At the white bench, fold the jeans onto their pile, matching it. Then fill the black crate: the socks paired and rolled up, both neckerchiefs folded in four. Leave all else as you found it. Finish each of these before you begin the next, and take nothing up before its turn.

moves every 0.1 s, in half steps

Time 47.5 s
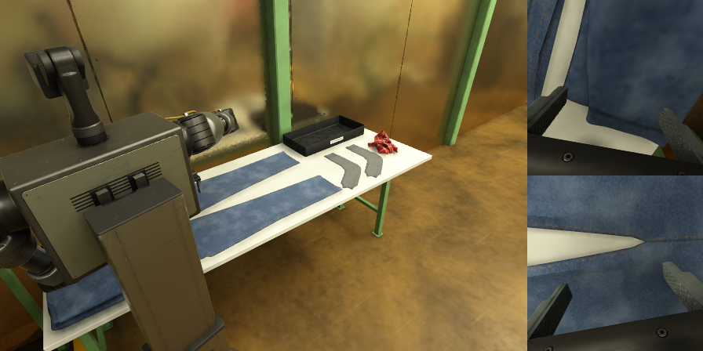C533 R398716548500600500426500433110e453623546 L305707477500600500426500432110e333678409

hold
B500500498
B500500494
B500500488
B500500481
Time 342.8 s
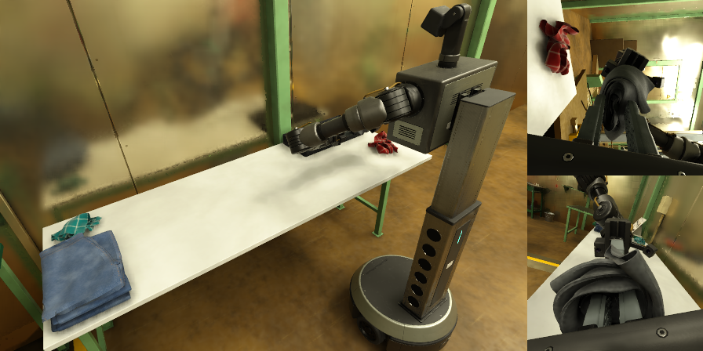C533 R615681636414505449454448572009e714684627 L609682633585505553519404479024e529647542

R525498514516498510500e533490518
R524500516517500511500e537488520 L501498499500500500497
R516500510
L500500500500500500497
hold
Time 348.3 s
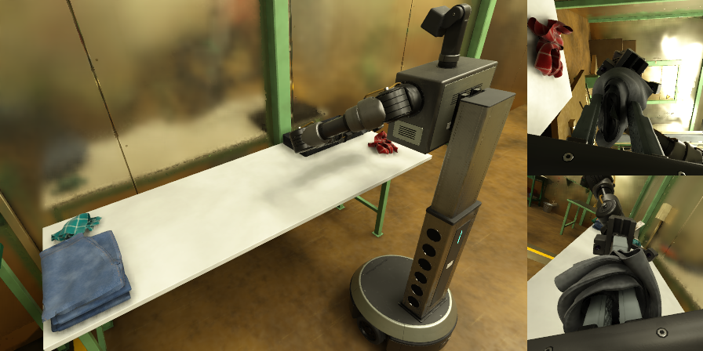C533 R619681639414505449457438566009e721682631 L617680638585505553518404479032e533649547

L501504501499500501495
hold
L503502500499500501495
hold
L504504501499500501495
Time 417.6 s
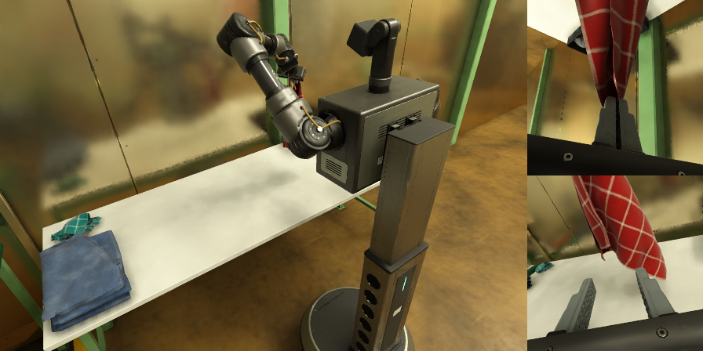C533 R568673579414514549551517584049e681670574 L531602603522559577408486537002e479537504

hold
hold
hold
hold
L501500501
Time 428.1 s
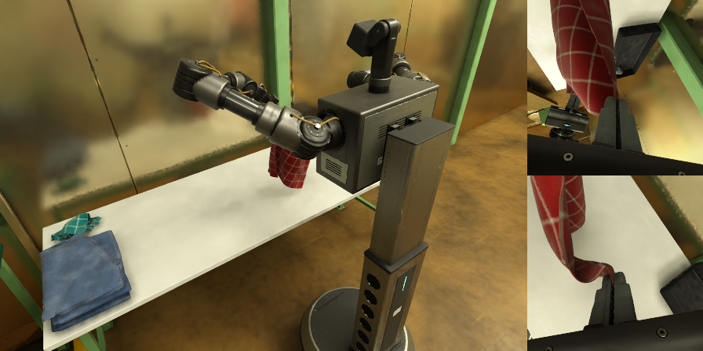C533 R558659595437573527483453587002e645597620 L508626571541561568454450573002e445560478

R503478497521496470500e374310465 L474540463504500504500
R506474500523498469500e374306439 L477540463506500503500
R507472499521498467500e387342427 L477542463506500503500e467564462
R506472497520496469500e399384425 L479544465506500503500e470570459
R504470496520496469500e412412427 L479546468504500504500
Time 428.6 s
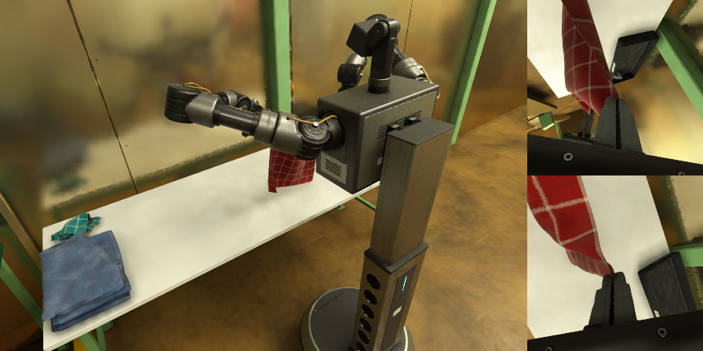C533 R559652595457581540468444577002e617556606 L502637562539559571455445571002e437573468

R501470496520496469500 L482546470504500504500
R501470496520498472500 L486546472506500503500
R501478496514498480500 L491532480
L496514490
hold
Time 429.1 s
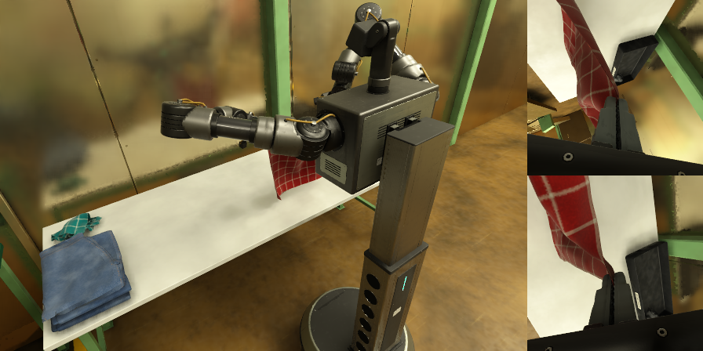C533 R559647594470582549457443570002e603544593 L499645556538557572456442569002e434583462

hold
hold
hold
R496500496
hold
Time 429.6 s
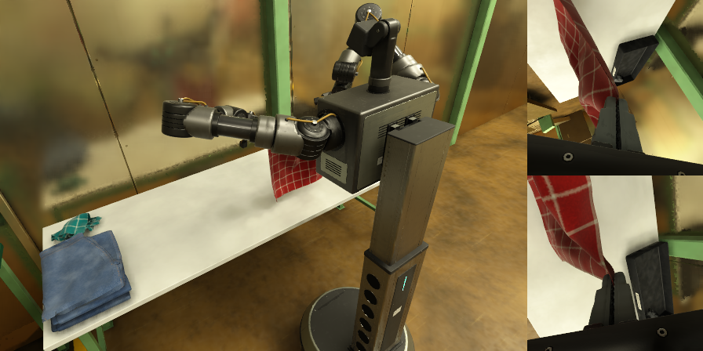C533 R559647594470582549457443570002e603545593 L499645557538558572456442569002e434583462

hold
R501500499
hold
hold
hold
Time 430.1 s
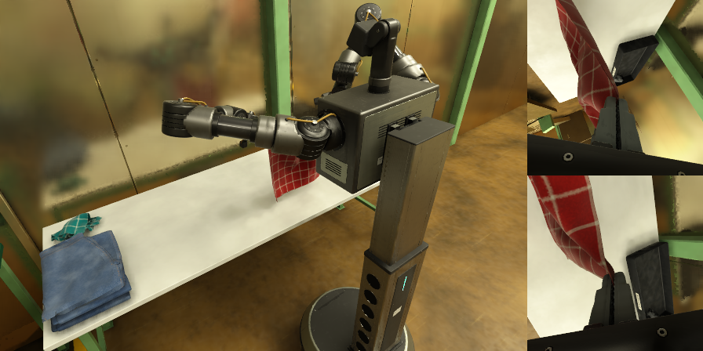C533 R559647594470582549457443570002e602545593 L499645557538558572456442569002e434583462

hold
hold
R501500501
hold
hold
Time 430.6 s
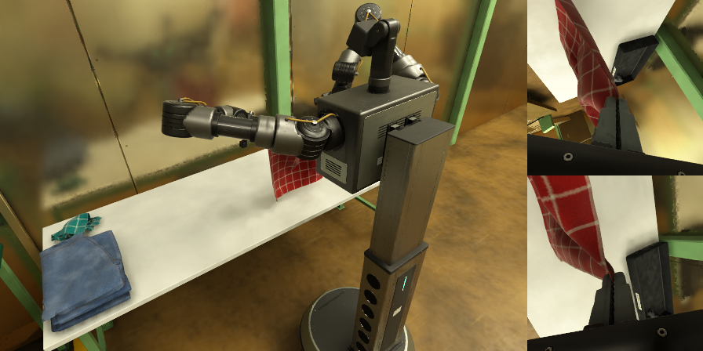C533 R559647594470582549457443570002e602545593 L499645557538558572456442569002e434583462

hold
hold
hold
hold
hold
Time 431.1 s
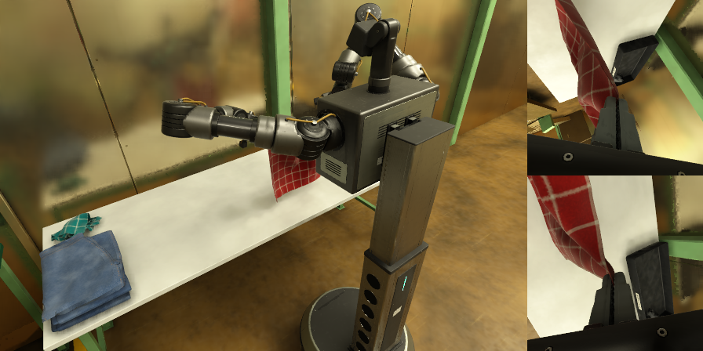C533 R559647594470582549457443570002e602545593 L499645557538558572456442569002e434583462

hold
hold
hold
hold
hold
hold
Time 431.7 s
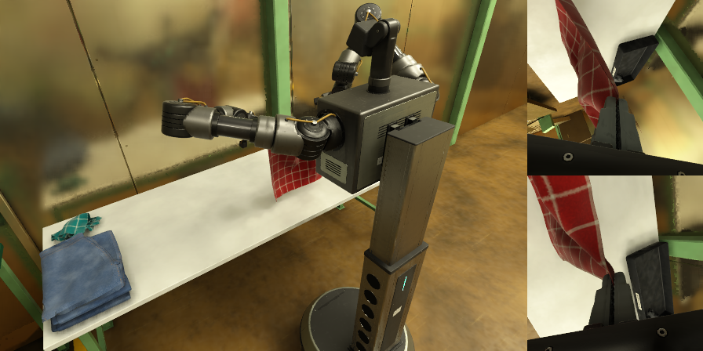C533 R559647594470582549457443570002e602545593 L499645557538558572456442569002e434583462

hold
hold
hold
hold
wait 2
R500516506 L494516503
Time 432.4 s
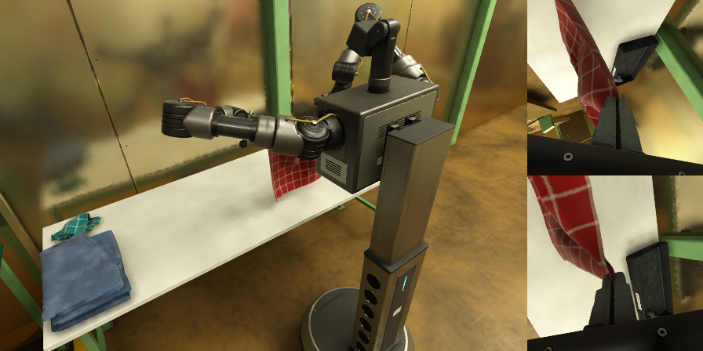C533 R559647594470582549457443570002e602545593 L499645557538558572456442569002e434583462

R501532513 L487532504
R499542518 L483542509
R494542523 L482544513e494544503
R493544524 L482546516e494542506
R494546525 L483546517e497540511
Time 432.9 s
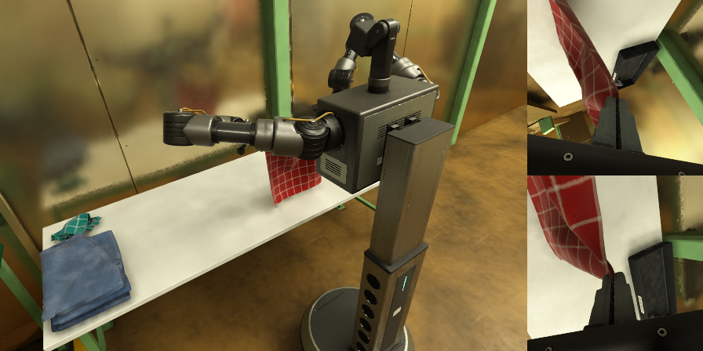C533 R558656598470582548457443570002e600555599 L496654559538558572456443569002e433591463

R492548525 L483546520e500530520
R489550528 L482550524e499530518
R482552533 L477554531
R477554537e510568533 L476556535
R475556540e518580538 L475556540
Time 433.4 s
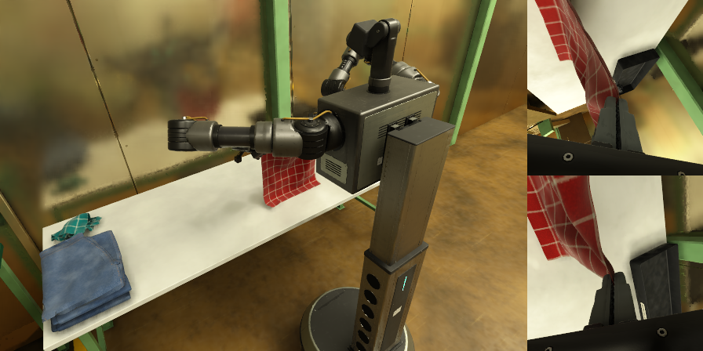C533 R555669605470582549457443570002e601569607 L491667565538558572456443569002e433600469

R473556541 L473556541
R473556544 L473556544
R473556544 L473554547
R472554542 L472554545
R470550541e511560514 L473550544
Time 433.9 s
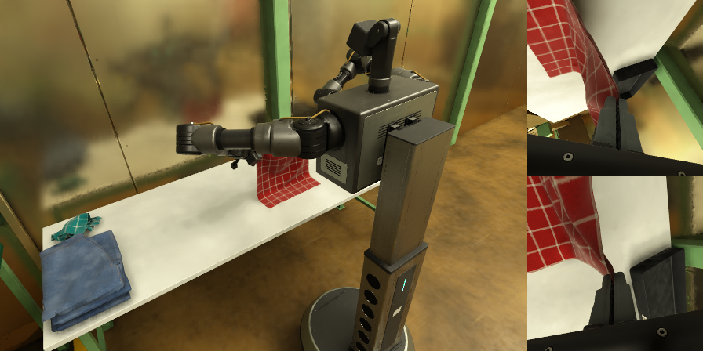C533 R547685617470582549457443570002e604587613 L483682578538558572456443569002e435609479

R472548542e517564514 L472550542
R473548544e514562511 L472550542
R472548545e503548503 L473548544
R469546545 L472546545
R469542545 L469542545
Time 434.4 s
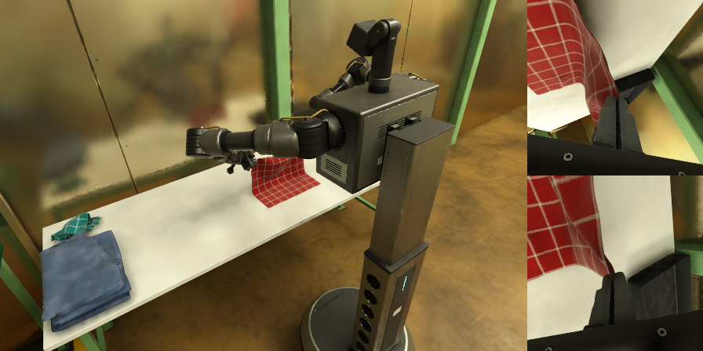C533 R541696628470582549457443570002e605601615 L477694588539558572456443569002e440617489

R470538544 L469538545
R470532544 L472532545e526524545
R470526544 L473528544
R472522542 L473522544
R472520542e486534492 L472522542
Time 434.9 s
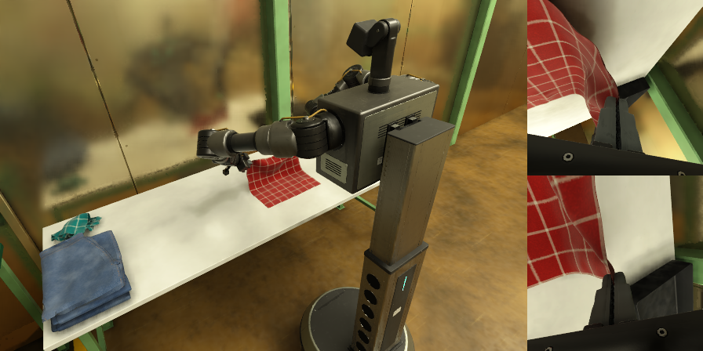C533 R533706640470582549457443570002e601608613 L469703601539558572456443569002e446624499

R472516542e494534494 L472518542
R475512540e489530492 L473514541
R483506525 L484508527
hold
hold
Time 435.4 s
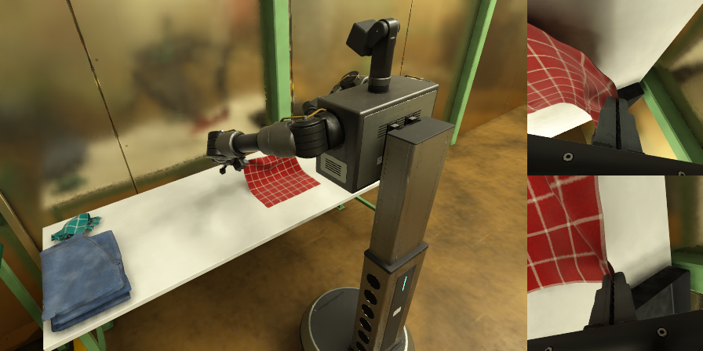C533 R527709648470582548457443570002e599614612 L464707609538558572456443569002e452629507

L500498497
hold
R501500501
hold
R503500503
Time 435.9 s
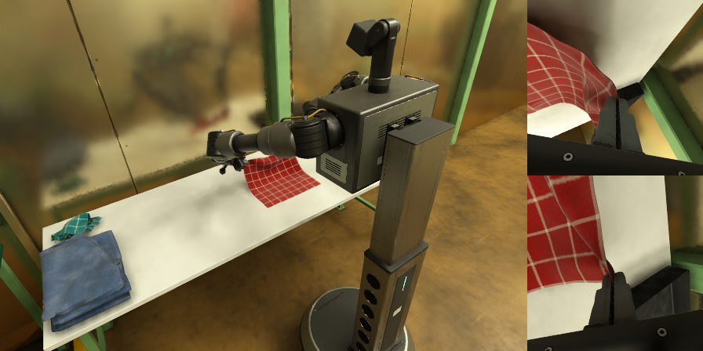C533 R528708648470582549457443570002e599614612 L464707609538558572456443569002e452629507

hold
hold
hold
hold
R514498480501500501500 L510496476500504508500
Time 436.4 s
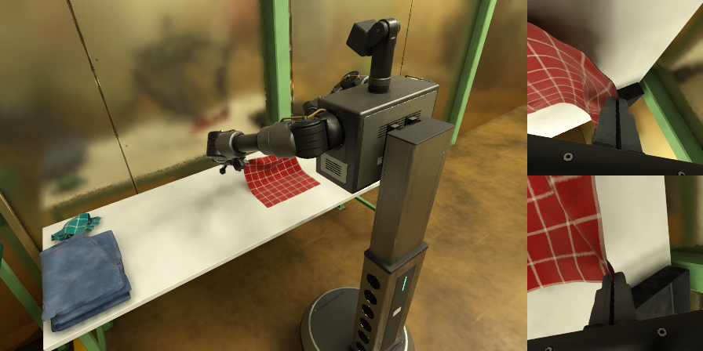C533 R528708649470582549457443570002e599614612 L464707609538558572456442569002e452629507

R528496460504500501500 L520494452500508517500
R535496450506500503500 L525492438499510521500
R534496449 L528496438499510521500
R532498453503500503500 L525498443499510521500
R528500458504500501500 L524504448499510518500e479482468
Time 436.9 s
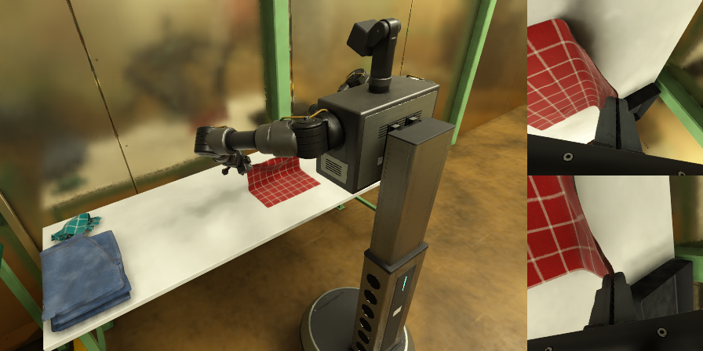C533 R536708636468579552458439568002e606612615 L470705594532565569473436572002e444620498

R528508458504500501500 L524508450499510518500e483490472
R527514456504500501500 L524516453499510518500e489496477
R528524458504500504500 L524524453499508518500e491510475
R527534459504500504500 L525536455500508517500e496524479
R527542459504498501500 L523542458500508517500e499524484
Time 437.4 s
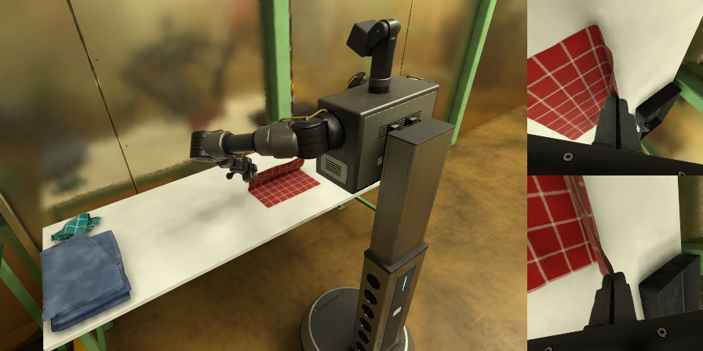C533 R543713625466577555460436565002e609617615 L476712582527570566489434574002e441621491

R523544460504498501500e510546493 L521546459499508516500e501524490
R523544460504500501500e518556493 L523546460497508517500e503530486
R524542465504500504500e518552493 L523544460499508518500e504534482
R523536466504500504500 L521538465500506517500
R521534467503500503500 L520536466500506511500
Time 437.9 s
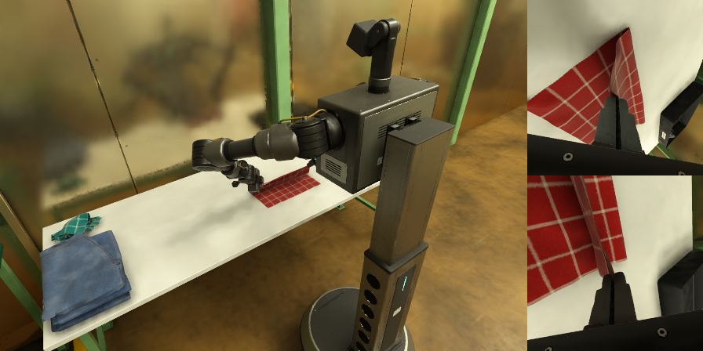C533 R549724616464574557461433563002e612628613 L482723572520574564504434575002e442629488

R518530467504500501500 L518534467500506511500
R518532470504500501500 L517534466500506511500
R517530472 L517532469500504511500
R518528473503500503500 L517530472499504510500e506526489
R517526475 L518530473499506510500e507532482
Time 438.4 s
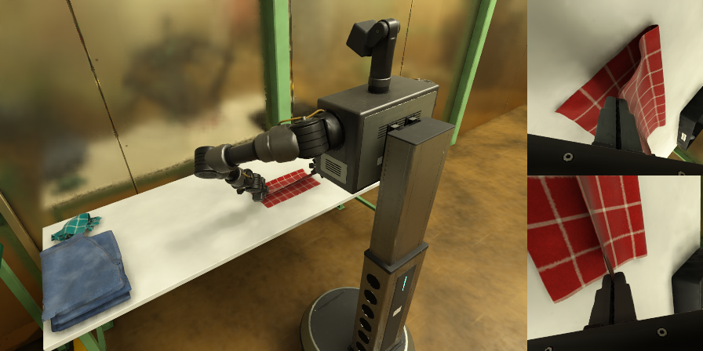C533 R553731609463572559462430561002e611634611 L486731564516576563513435575002e443634485

R516526476503500503500 L517528475500504511500
R510516484 L508518483501502507500
hold
R500500500
hold
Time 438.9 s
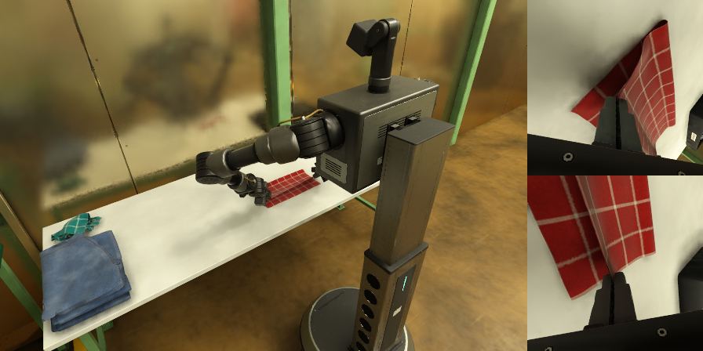C533 R555734606463571560463429560002e609636609 L488734562514576563517435574002e444639483

hold
hold
hold
R499498499
R499498499
hold
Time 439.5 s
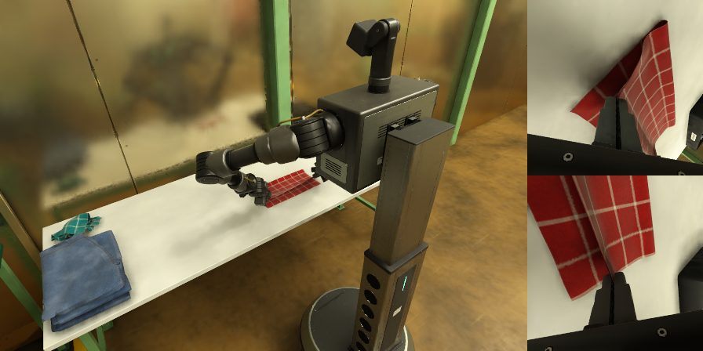C533 R555734606463571560463429560002e609636609 L488734562514576563517435574002e444639483

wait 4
R503504494 L504506496
R507510490 L507512490
R508514486 L507514487
R508514486 L507514487
R508514486 L507514487
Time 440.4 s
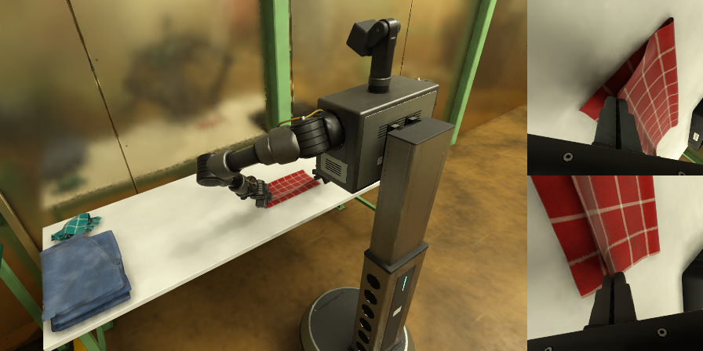C533 R556736604463571560463429560002e608638608 L489736560514576563517435574002e445641482

R507512487 L507514487
R506508492 L504508493
hold
hold
hold
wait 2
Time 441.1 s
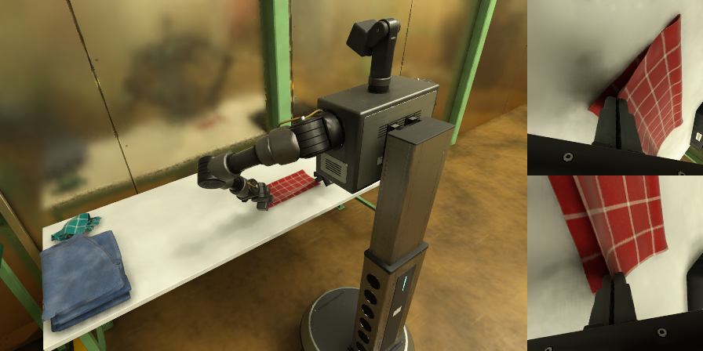C533 R557738602463571560463429560002e607639607 L490738558514576563517435574002e445642481

R500500500500500500511 L500500500500500500511
hold
hold
hold
R503498494 L500498494
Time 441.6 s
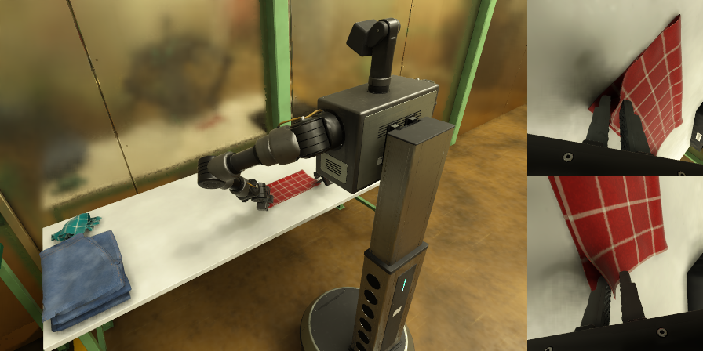C533 R557738602463571560463429560013e607639607 L490738558514576563517435574013e445642481

R507498487 L497498486
R513498482 L496498479
R514496480 L496498479
R513496482 L497496480
R511494483 L497494483
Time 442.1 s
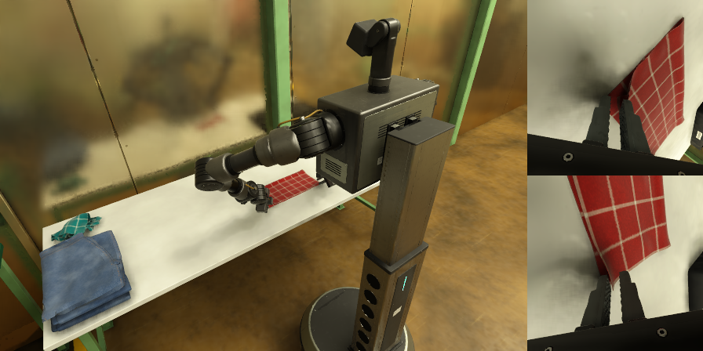C533 R560737597463571560463429560013e608641607 L489738553514576563517435574013e444642478

R510488484501500499506 L497486486500500500506
R508476486 L496474487
R507458487500500500507 L496458487500500500512
R507442487 L499442487e480460486
R506448492 L500446492
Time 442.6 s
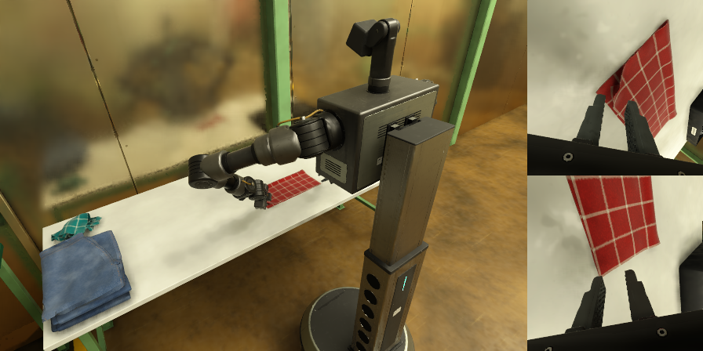C533 R562728594463571560463430560025e619644609 L488728550514576563517435574025e440636473

R504470499 L501470496
hold
hold
hold
L500500500
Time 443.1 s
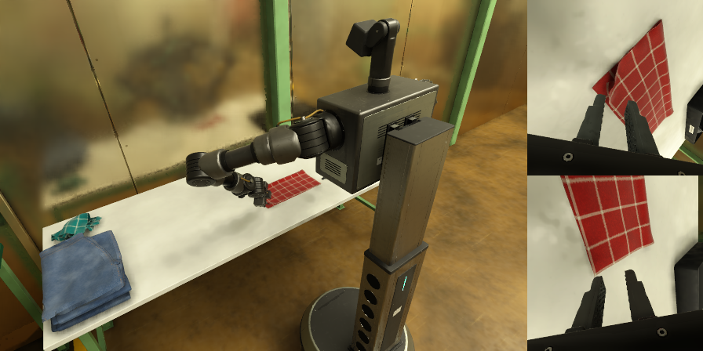C533 R562726594463571560463430560025e624646609 L488726550514576563517435575025e439633473

hold
R503500500
R503500500 L501498501
hold
hold
